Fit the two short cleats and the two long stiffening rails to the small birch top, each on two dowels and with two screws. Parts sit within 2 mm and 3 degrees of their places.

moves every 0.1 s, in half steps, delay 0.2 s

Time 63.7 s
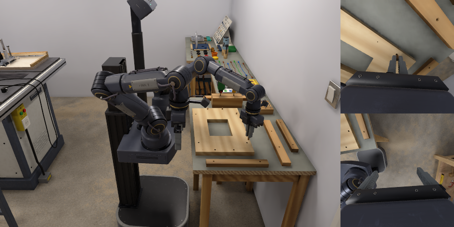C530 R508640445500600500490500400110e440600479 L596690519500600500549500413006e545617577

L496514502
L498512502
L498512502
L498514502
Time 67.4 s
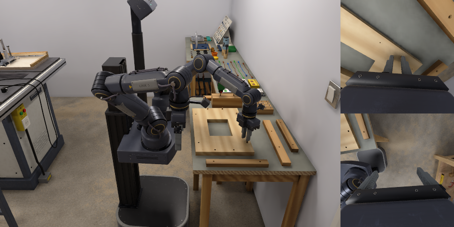C530 R508640445500600500490500400110e440601479 L594694522500600500549500413020e544614579

L534494594
L535498602
L535498600
L537498602
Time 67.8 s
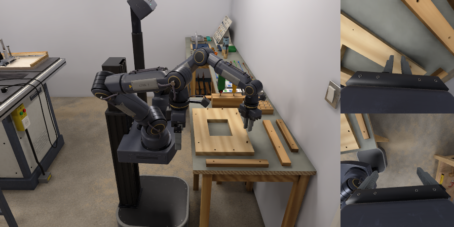C530 R508640445500600500490500400110e440600479 L599690536500600500549500413020e545608589

L537498600
L535498600
L535498600
L535496598
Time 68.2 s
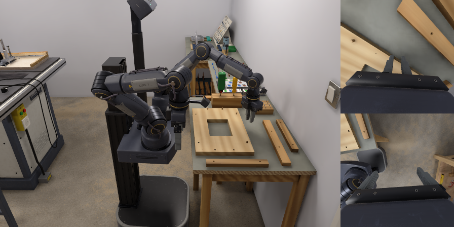C530 R508640445500600500490500400110e440600479 L608690560500600500549500413020e547605602

L535498598
L537498602500500500500e515510555
L535498598
L535498598
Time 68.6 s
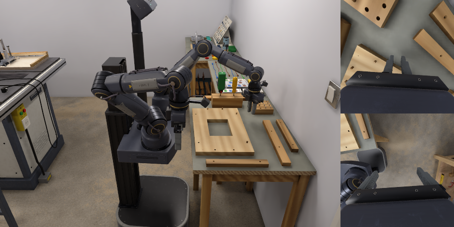C530 R508640445500600500490500400110e440600479 L616690581500600500549500413020e549605613

L535496596500500500500
L535498596
L531500583
L523500566
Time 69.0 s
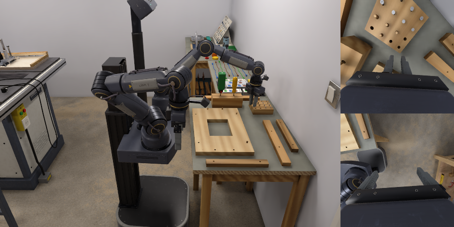C530 R508640445500600500490500400110e440601479 L624690603500600500549500413020e552608623

L514498543
L505498522
hold
hold
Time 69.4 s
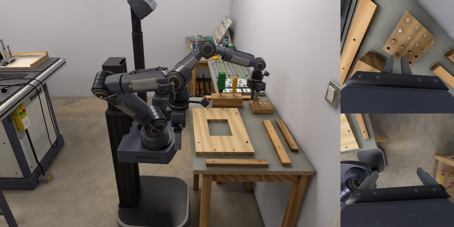C530 R508640445500600500490500400110e440601479 L629690617500600500549500413020e554611628

hold
hold
L500512500
L500524500
L500526500
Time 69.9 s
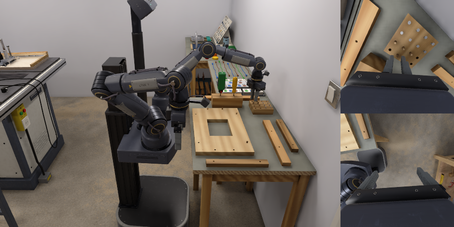C530 R508640445500600500490500400110e440601479 L630690618500600500549500413020e554611628

L500518500
L498508502
L498502502
hold
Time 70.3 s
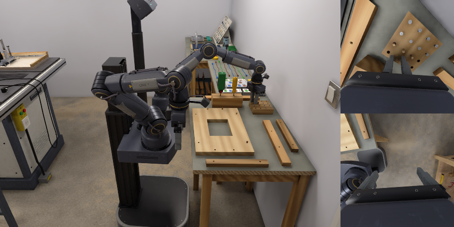C530 R508640445500600500490500400110e440601479 L630695617500600500549500413020e556613628

hold
L498498500500500500480
hold
hold
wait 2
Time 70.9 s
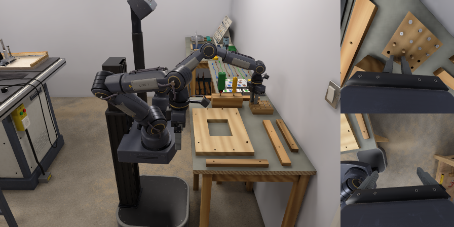C530 R508640445500600500490500400110e440601479 L630695617500600500549500413013e556613628

hold
L498494502
L498484502
L498472500
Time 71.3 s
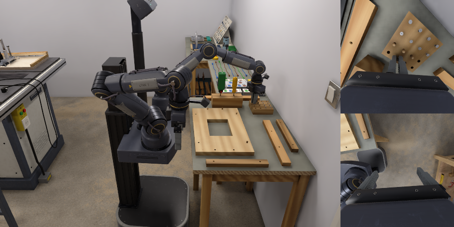C530 R508640445500600500490500400110e440601479 L630695617500600500549500413006e556613628

L498460500
L489460491
L469470476
L446484461
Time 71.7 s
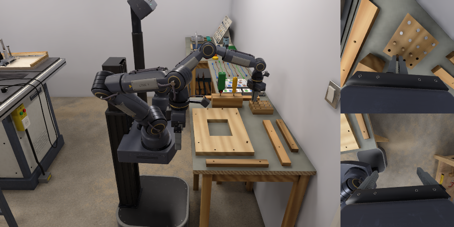C530 R508640445500600500490500400110e440601479 L630689617500600500549500413006e555612628

L429492449
L417498450
L406498462
L400498473
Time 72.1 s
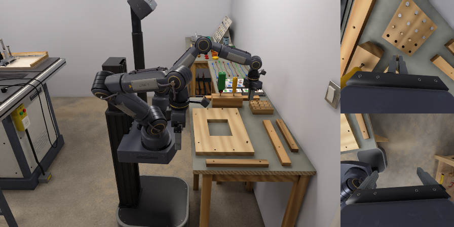C530 R508640445500600500490500400110e440601479 L620685609500600500549500413006e547603627

L397500481
L395500485
L396498487
L396498487
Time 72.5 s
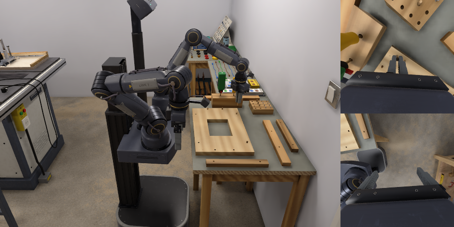C530 R508640445500600500490500400110e440600479 L599685602501600500549500413006e533592629

L396500487
L395500485
L395498485
L393498486
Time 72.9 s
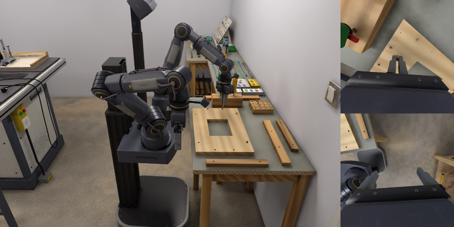C530 R508640445500600500490500400110e440600479 L576685599500600500549500413006e519586633

L397500487
L401502487
L408506488
L424512490
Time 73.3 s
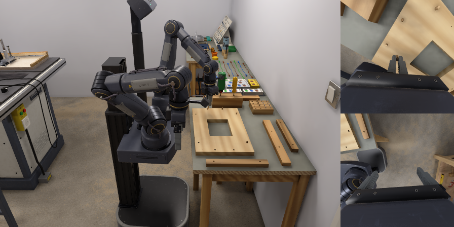C530 R508640445500600500490500400110e440600479 L553685595501600501549500413006e505583639

L451520494
L475518497
L490508499
hold
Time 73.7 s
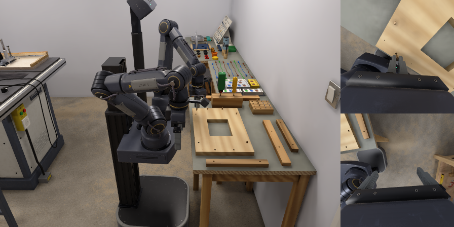C530 R508640445500600500490500400110e440600479 L538688593500600501549500413006e499583642

hold
L500500502
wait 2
L500500502
hold
L500500502
L500500502
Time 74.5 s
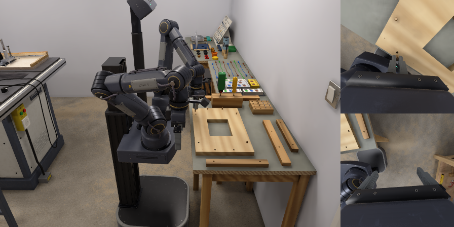C530 R508640445500600500490500400110e440600479 L536689593500600501549501413006e499583642

hold
L500502502
L502510504
L505518505
L503518506
L500514502
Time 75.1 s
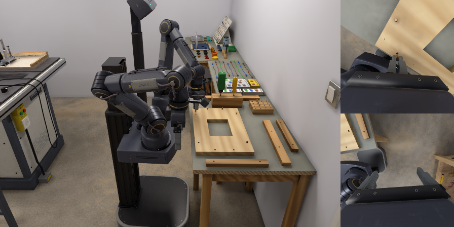C530 R508640445500600500490500400110e440600479 L537691593500600501549501413006e500583641

L500512500
L500512502
L500514502
L500514502
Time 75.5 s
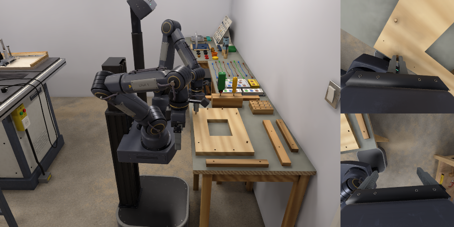C530 R508640445500600500490500400110e440600479 L537694593500600501549501413006e503583639

hold
L500508502
hold
hold
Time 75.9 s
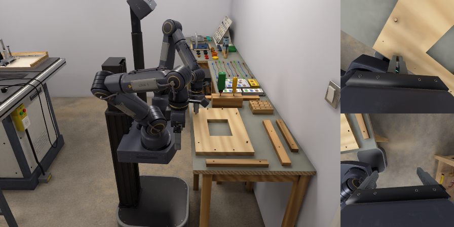C530 R508640445500600500490500400110e440600479 L537696593500600501549500413006e504583638

L498504502498500500514
hold
hold
hold
hold
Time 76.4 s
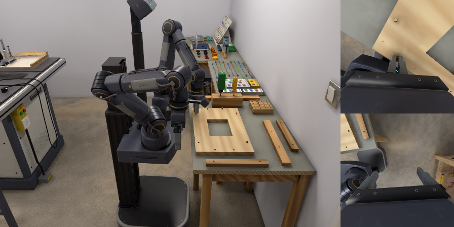C530 R508640445500600500490500400110e440600479 L537696593500600500549500413006e504583638

hold
L500496500
L500486500
L500474500
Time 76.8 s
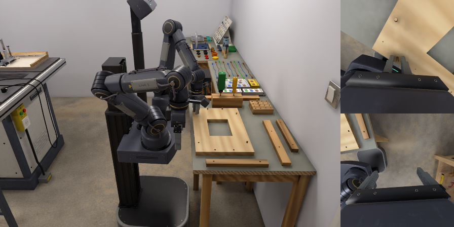C530 R508640445500600500490500400110e440600479 L537697593500600500549500413020e504583638

L505478491
L512492480
L510510485
L503524496
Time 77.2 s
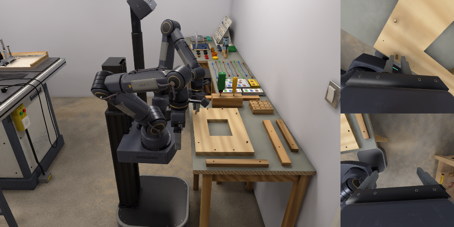C530 R508640445500600500490500400110e440600479 L538693593500600500549500413020e502583640

L498530502
L498536502
L498538502
L498540502
